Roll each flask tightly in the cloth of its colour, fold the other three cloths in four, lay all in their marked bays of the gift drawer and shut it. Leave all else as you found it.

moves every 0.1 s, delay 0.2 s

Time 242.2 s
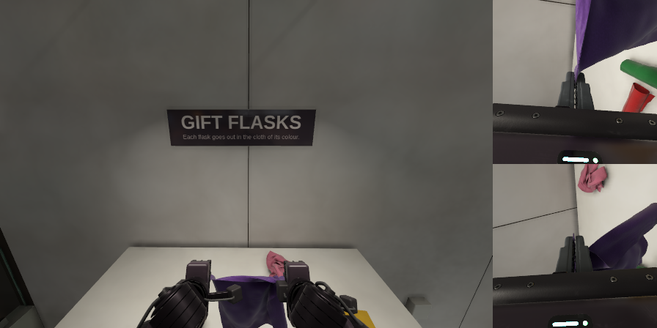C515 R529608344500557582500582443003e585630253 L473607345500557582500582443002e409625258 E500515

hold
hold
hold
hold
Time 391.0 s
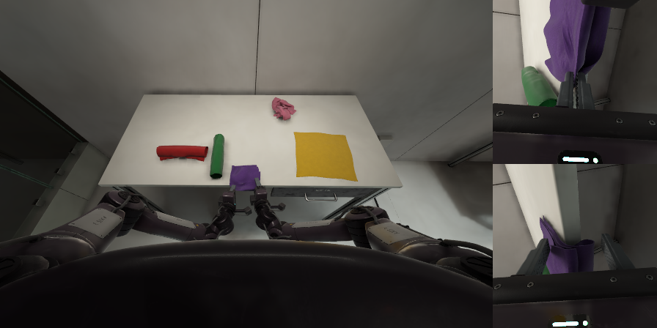C558 R512694340488547587500588453072e578611272 L485688335512546588500589453004e420606280 E500558

R501490495
R500491491
R500491491
R500489494e505496504
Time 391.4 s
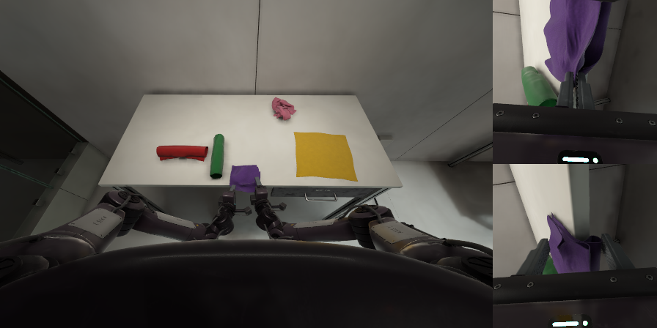C558 R512689338488546588500588453072e581610272 L485688335512546588500589453004e420606280 E500558

R500488496e505495506
R500488498
R500492504
R500496508
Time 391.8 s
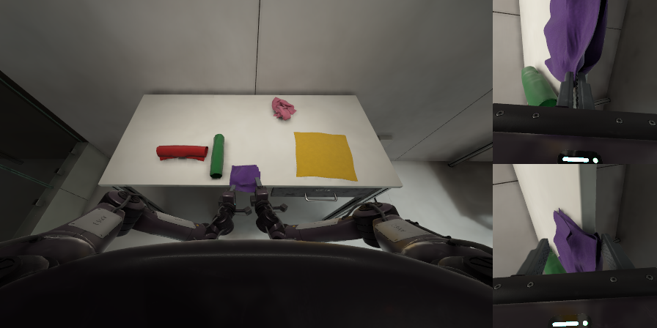C558 R513684336488546588500588453072e583608273 L485688335512546588500589453004e420606280 E500558

R500498508
R500499505
R500499502
hold
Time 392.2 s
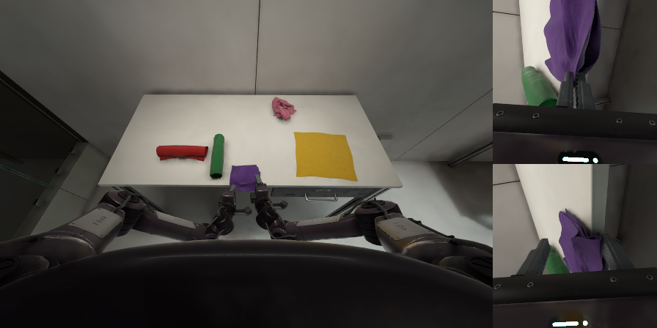C558 R513684339488546588500588453072e583608274 L485688335512546588500589453004e420605280 E500558

hold
R500501498500500500469
R500503497
R500505496
R500506495500499500500
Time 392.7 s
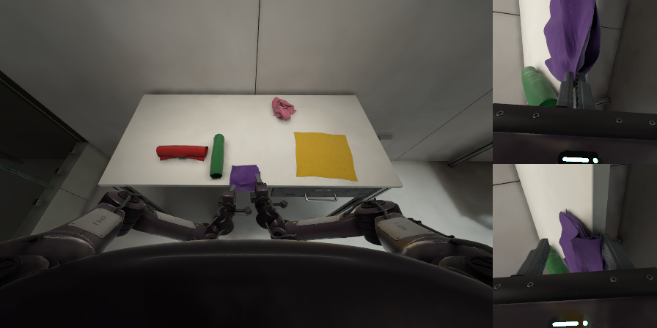C558 R513684339488546588500588453072e583608274 L485688335512546588500589453004e420605280 E500558

R500505495
R500503496
R499502498
hold
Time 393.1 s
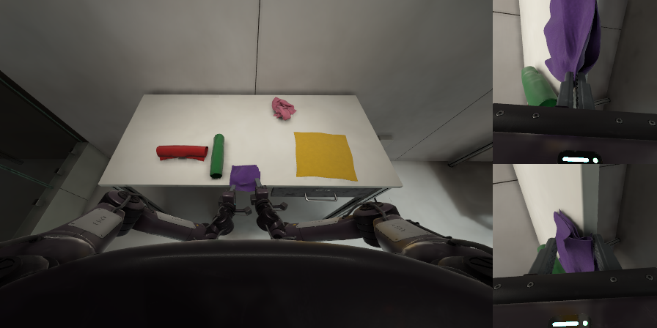C558 R513686338487546588500588453041e582609273 L485688335512546588500589453004e420605280 E500558

hold
R500499499
R500499499500500500460
R500500499
R500501498
R500502496
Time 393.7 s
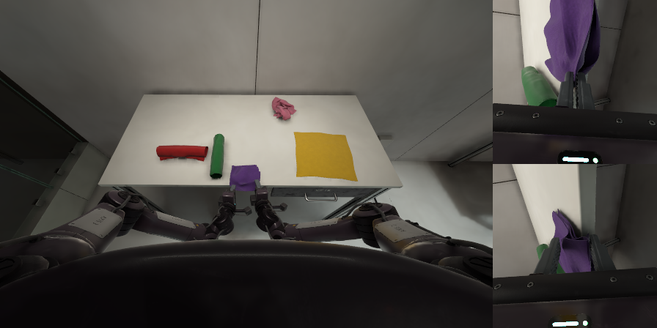C558 R512687337487547588500588453041e582609273 L485688335512546588500589453004e420605280 E500558

R501503496
R501502497500501500500
R500501498
R500501499
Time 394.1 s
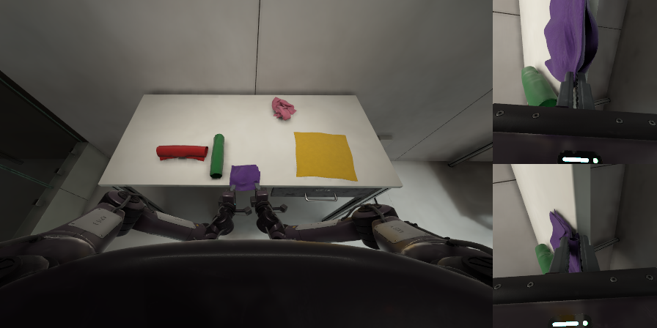C558 R513688336488547588500588453013e582610272 L485688335512546588500589453004e420605280 E500558

hold
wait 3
R500498499 L499499501
R500495499 L499496502499500500500
R500491500499500499500 L499492503
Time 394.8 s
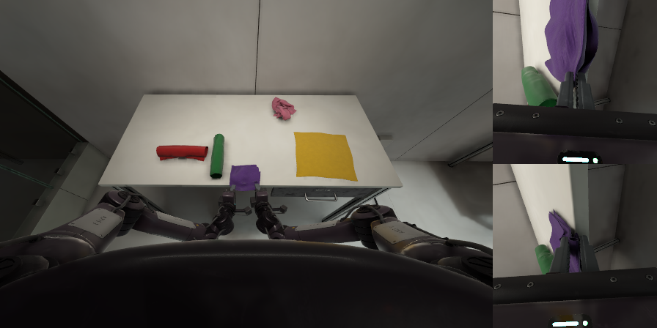C558 R513688336488547588500588453013e582610272 L485688335512546588500589453004e420605280 E500558

R500487501498500500500 L499489503498500500500
R500483502498500500500 L499484503498500500500
R500481503498499499500 L499481503498500500500e489487508
R501480504497499500500 L499480505496499500500
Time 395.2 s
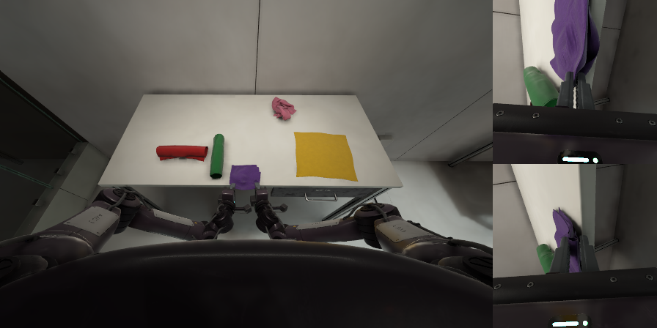C558 R513684336488549587500587451013e585607273 L485684336513548587500587451003e416602281 E500558

R500480505496500500500e514487508 L500480506495499500500
R500481506495500500500e513487508 L500481507495500500500
R500481508494500500500 L499481508494500500500
R500481509494500500500 L500481509494500500500
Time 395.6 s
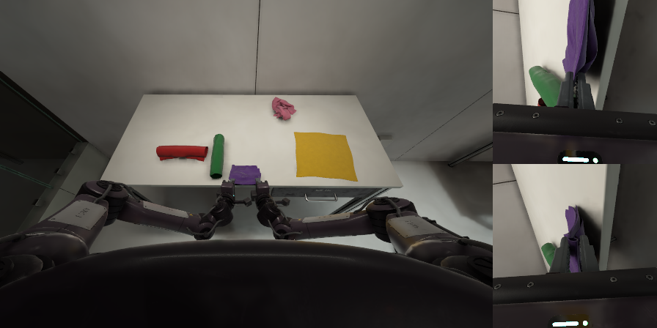C558 R512675338488553584501584446013e591602276 L485675339512554584500584446003e409596284 E500558

R500481509494500500500 L500482509494500500500
R500481509495500500500 L500481509495500500500
R500482509495500500500 L500481509494500500500
R500482509493500500500 L500482509493500500500
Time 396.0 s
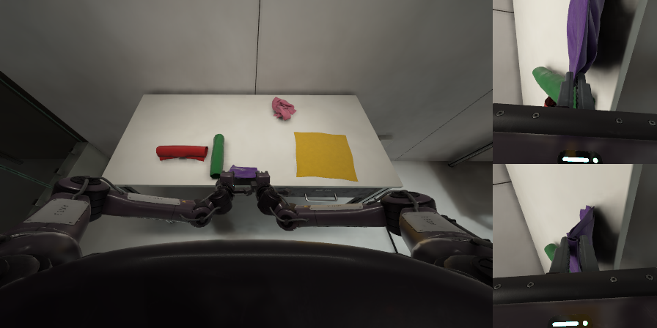C558 R513667343488561578500579439013e597598276 L485667343512561578500579439003e403591283 E500558

R500482509491500500500 L500483508492500499500
R500482509491500500500 L500483508491500500500e495504490
R500483509491499500500 L499483509491501500500e501508492
R500484509491499500500 L499483509490501500500e506513493
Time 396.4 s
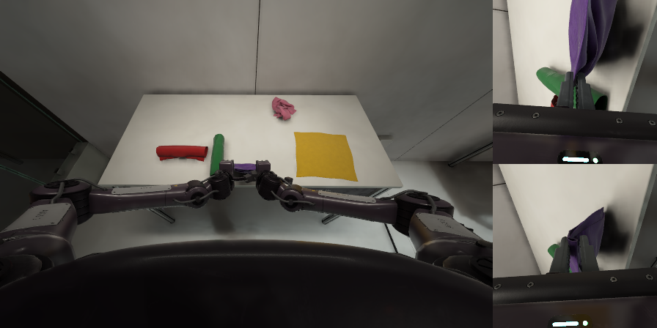C558 R513659347488569571500572430013e599598272 L485659348512569571501572430003e398591279 E500558

R501485508491500500500 L499485508491500500500
R500486508492500500500 L499487508492500501500
R501490506494500499500 L500490506494500501500
R501493504496500499500 L500493503496500500500
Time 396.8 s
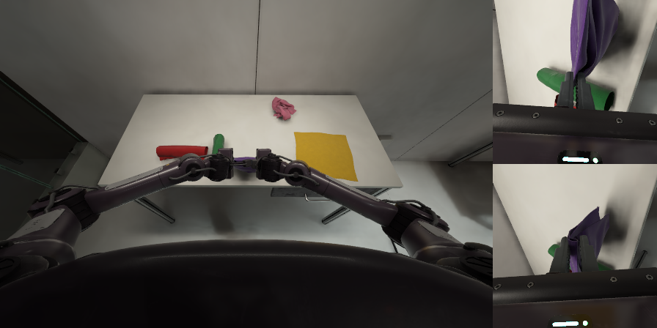C558 R513652352487578561500562421013e593605268 L485652352512578562500562422003e402597277 E500558

R501495502 L500495501497500500500
R501497499499500500500
hold
hold
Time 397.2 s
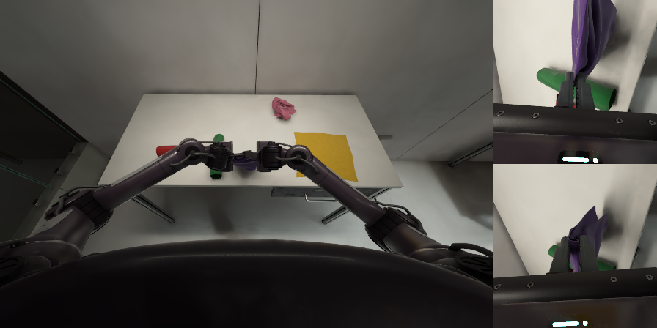C558 R513649353488581557500558418013e589608268 L485649354512581557500557418003e405599277 E500558

hold
hold
hold
hold
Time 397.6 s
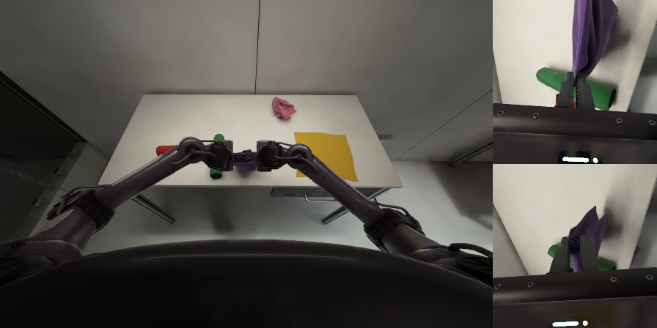C558 R513649353488581557500557418013e588608268 L485650354512581557500557418003e405599277 E500558

hold
hold
hold
hold
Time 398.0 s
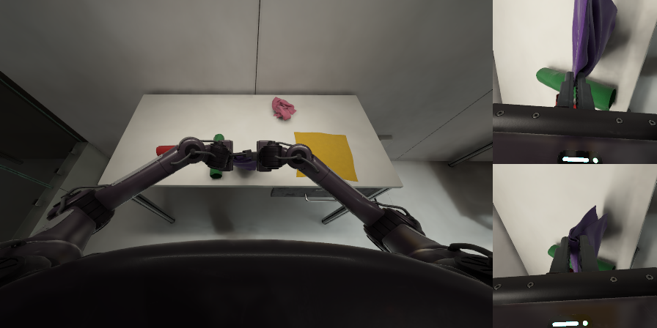C558 R513649353488581557500557418013e588608268 L485650354512581557500557418003e405599277 E500558

hold
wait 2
R500499501 L500499500
R500499504 L500499503
R500499508502500500500 L500499507501500500500
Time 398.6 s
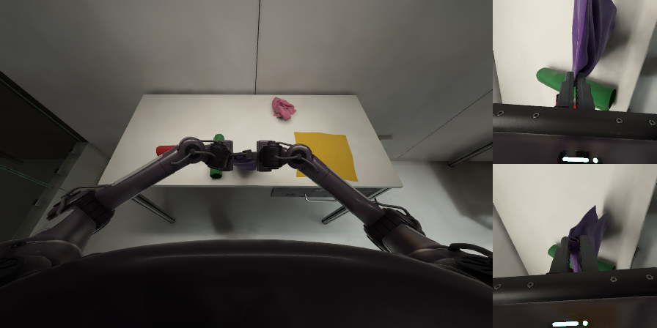C558 R513649354488581557500557418013e588608268 L485650354512581557500557418003e405599277 E500558

R500499511 L500499511502500500500
R501499515503500499500 L499499515503500500500
R500499518503500500500 L499499518503500500500
R500499520503500500500 L499499519503500500500
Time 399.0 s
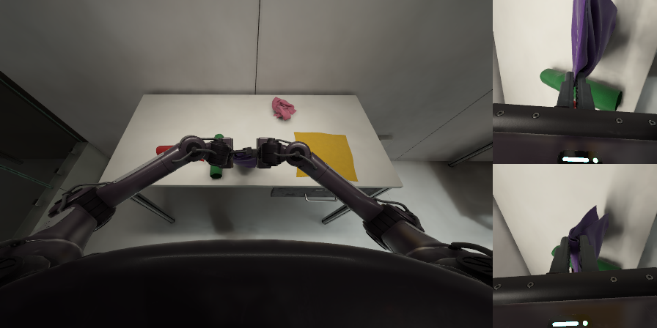C558 R513649359488580559500560420013e588607271 L485649359512580559500559420003e406597279 E500558

R501499521504500500500 L500498520504500500500
R501499521504500500500 L500499520504500500500
R501499520504500500500 L500499520504500500500
R500500520505500500500 L499500519504500500500
